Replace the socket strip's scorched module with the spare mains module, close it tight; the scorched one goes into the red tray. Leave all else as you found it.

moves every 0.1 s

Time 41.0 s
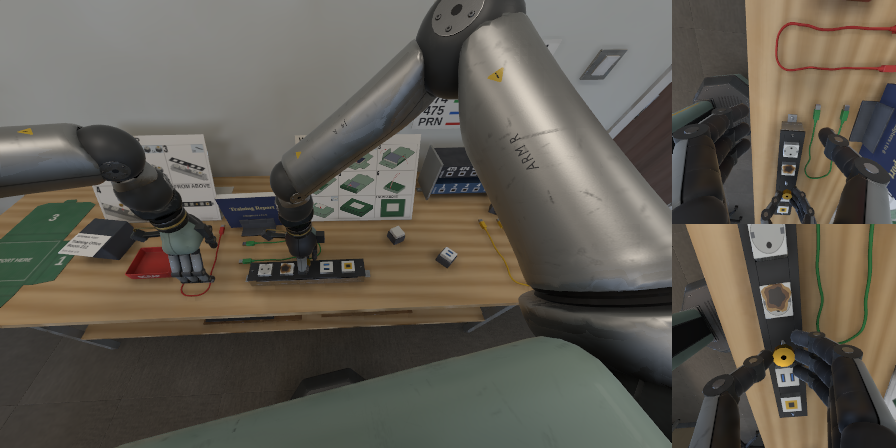C550 R477639334499600500501500600021t500479645i523517646m500518647r477517646e532515323 L417623323500600500496500600080t500550645i523452647m500452647r477452647e372524272 E488550

R518490508500518499500 L520502502
R531491515500532500500 L535504505
R542495520500545500500e551517516 L547505508e528499531
R549498523500552500500e561528518 L555507509e535499535
R549499524500553500500e555522510 L557507509
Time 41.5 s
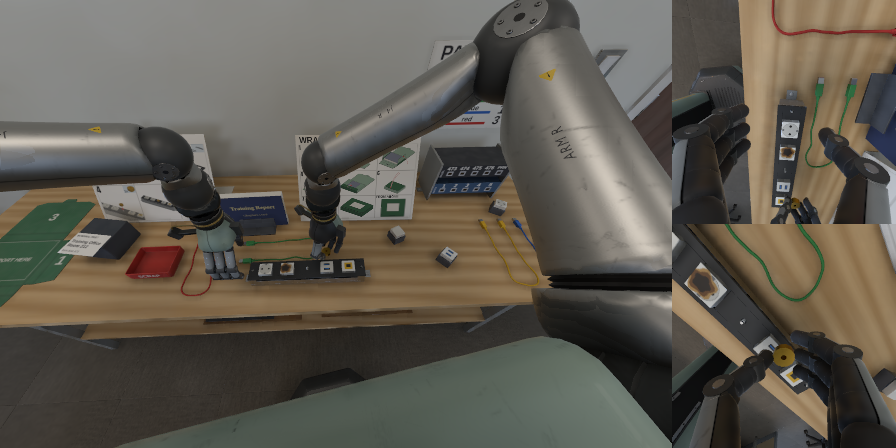C550 R494635342500600499562500578021t500479645i523517646m500518647r477517646e554520328 L436625326500600500496500600080t500550645i523452647m500452647r477452647e384523285 E488550

R547499523501553499500e546514503 L556507508
R545501521501551499500e540513500 L555507507
R537513517501542499500 L554507507
R526527512500530500500 L552507508
R513536506500516500500e507534507 L544506507
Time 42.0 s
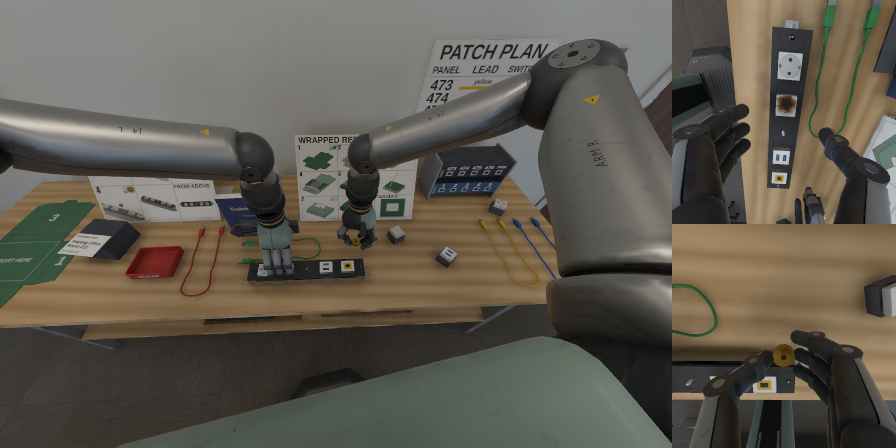C550 R515642352500600499600500507021t500479645i523517646m500518647r477517646e573529329 L466629331499600500496500600080t500550645i523452647m500452647r477452647e406526301 E488550

R503537501e498536508 L534504505
R499530498 L523502503
R498520498 L514501501
R499512498
R499506499 L501499499
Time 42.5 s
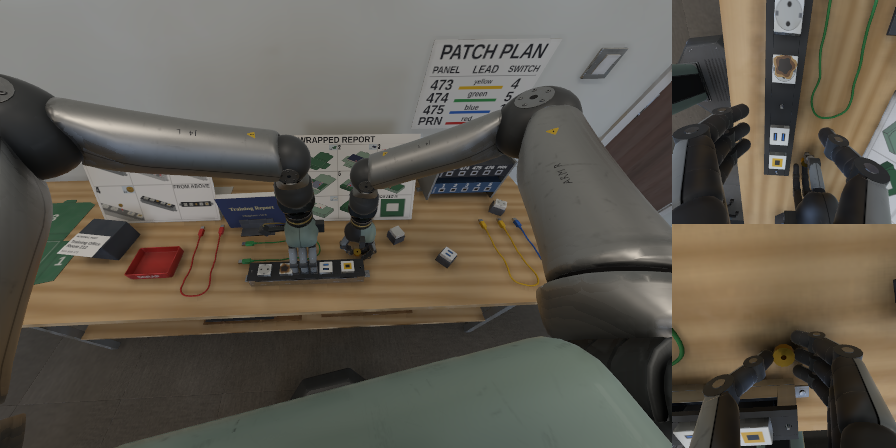C550 R516656353500600499600500503021t500479645i523517646m500518647r477517646e572541332 L477631333500600500496500600080t500550645i523452647m500452647r477452647e417528304 E488550

R499502499
Rm500496499
Rt500503499i500499500r500499500
hold
Rm500495499
hold
L498500499
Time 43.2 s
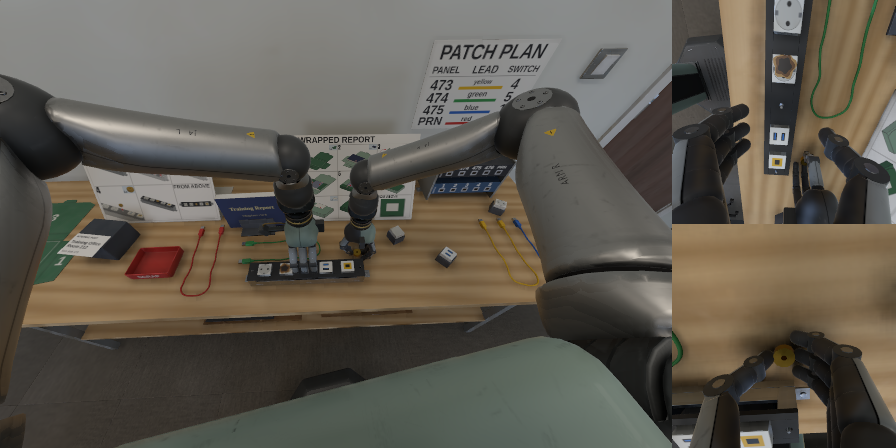C550 R516657353500600500600500503021t500480645i523516646m500519647r477516646e572541332 L477631333500600500496500600080t500550645i523452647m500452647r477452647e417528305 E488550

Rt500502500m500496499
hold
Rt500501500i500501500 L499499499
Rr500501500
hold
Rm500498500 L499504499t500495500i500503500m500503500r500503500
Rt500501500i500499500m500499500r500499500 L498512498500501500500t500494500i500505500m500505500r500505500
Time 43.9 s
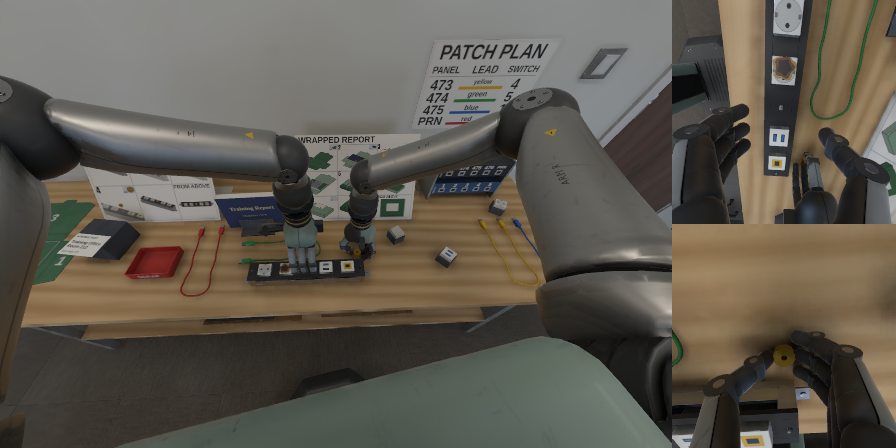C550 R516657353500600500600500503021t500480645i523517646m500519647r477517646e572541332 L477632333500600500496500600079t500549645i523453647m500453647r477453647e416529305 E488550

Rt500499500i500500499m500501500r500499500 L497522496t500499500i500500499m500500499r500500499
Ri500501500r500501500 L497531496t500489500i500505500m500505500r500505500
R500497499t500498500i500502500m500502500r500502500 L497532496t500501500i500501500m500501500r500501500
R500491499t500498500m500502500r500503500 L498526497499500500500t500499500i500502500m500502500r500502500
R500480499t500494500i500506500m500505500r500506500 L499517498
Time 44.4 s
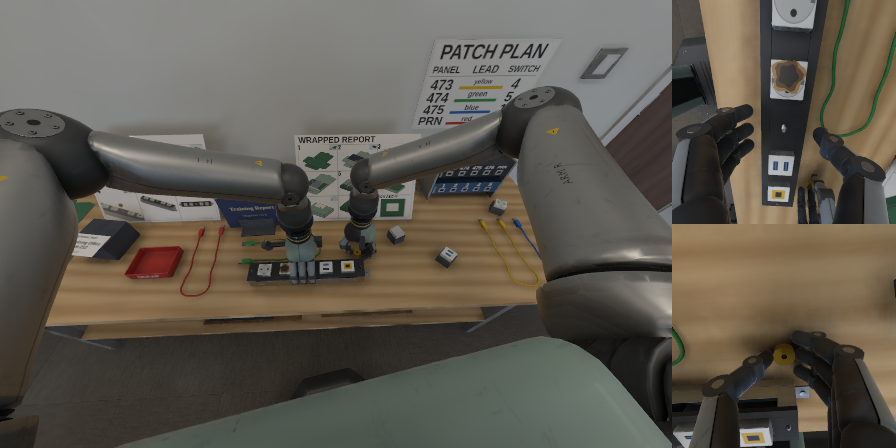C550 R516655353500600500600500503024t500478645i523517646m500521647r477518646e573540331 L476647331500600499497501600069t500544645i523457646m500457646r477457646e417538307 E488550

R500468499t500492500i500509500m500507500r500508500 L500509499
R500459499t500494500 L499505498
R500457499m500503500r500505501
R500461499
R500469499 L500499499
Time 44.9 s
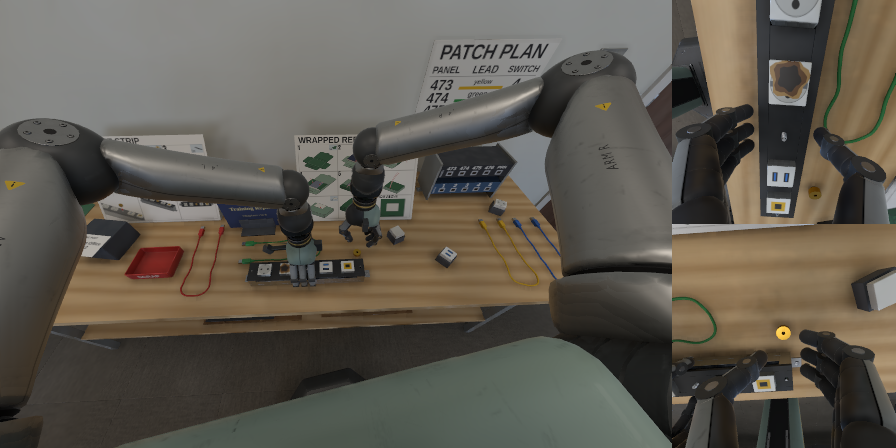C550 R516636353500600500600500503038t500472645i523526646m500527647r477526647e577529328 L475649331500600499497501600069t500544645i523457646m500457646r477457646e417540307 E488550

R499481499r500501500
hold
R500498499
hold
hold
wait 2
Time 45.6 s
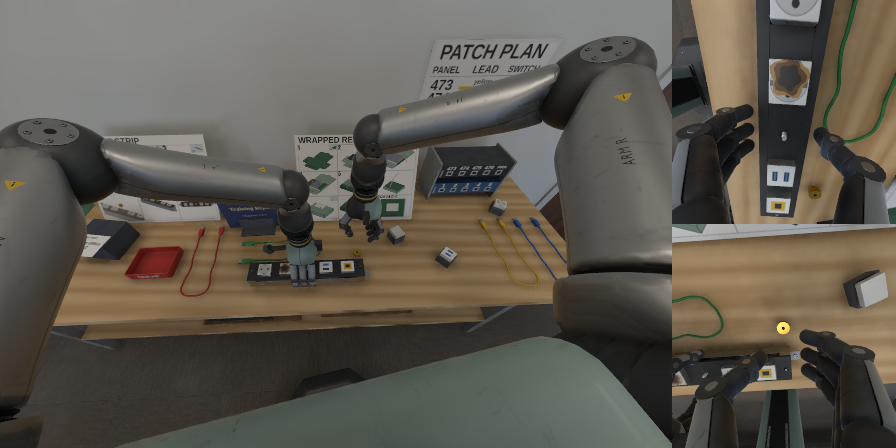C550 R516631353500600500600500503038t500471645i523526646m500527647r477527647e577527327 L475649331500600499497501600069t500544645i523457646m500457646r477457646e417540307 E488550

R498499499
hold
hold
hold
Rt500497500i500504501m500503500r500503500 L500500499499500499500t500497500i500504500m500504500r500504500
Rt500493500i500507501m500507500r500507500 Lt500495500i500505500m500505500r500505500
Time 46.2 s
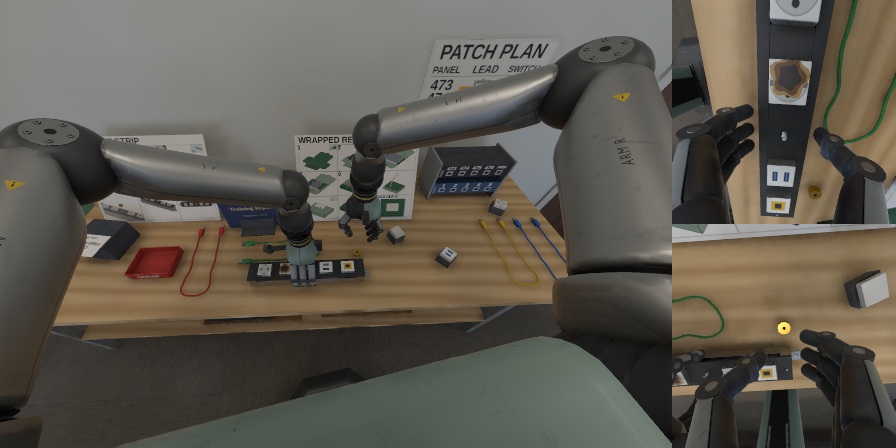C550 R516631353500600500600500503039t500471645i523527646m500527647r477528647e577527327 L476649331500600498497502600068t500544645i523458646m500458646r477458646e417540307 E488550

Rt500493500i500508500m500507500r500507500 Li500505500m500505500r500505500
Rt500494500 Lt500495500i500505500m500505500r500505500
Lt500495500i500505500m500505500r500505500
Rt500498500 Lt500499500i500500501m500500501r500500501
Lt500488498i500506499m500506499r500505499
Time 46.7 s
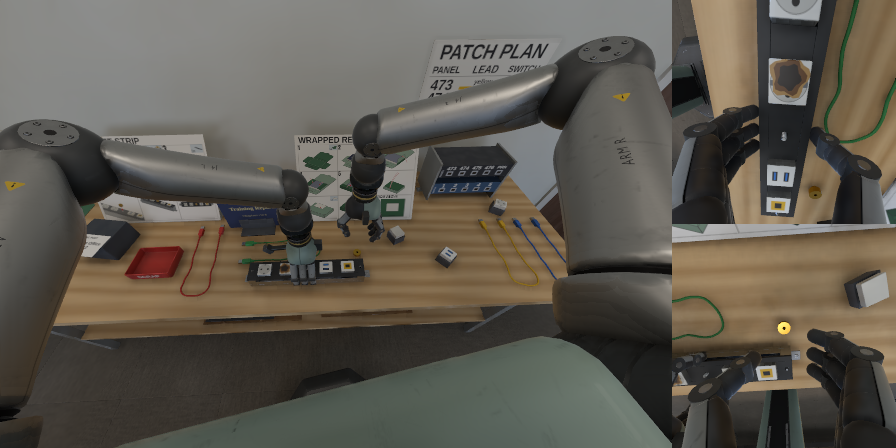C550 R516631353500600500600500503052t500464645i523535646m500534647r477534647e577527327 L476650331501600498497502600056t500538645i523464647m500464647r477464647e417540307 E488550

Lt500474493i500513498m500513498r500513498
Lt500464487i500520496m500520496r500520496
Lt500470490i500517497m500517497r500517497
Lt500474492i500516497m500516497r500516497
L500496498t500480495i500513498m500513498r500513498
L500493498t500482496i500511498m500511498r500511498e503495500
